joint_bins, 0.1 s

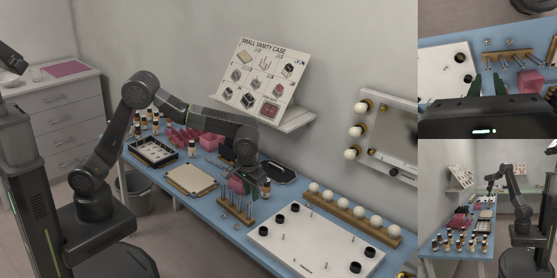R joints 54 40 59 8 74 -51, 390 -517 127, 18 -1 -98, 8 100 0, 27. Torso joints 245. Base. Camera -386 -1127 908, 60 63 -50, 73 -69 0

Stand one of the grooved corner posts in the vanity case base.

128 128 129 128 127 128 62 128 128 128 128
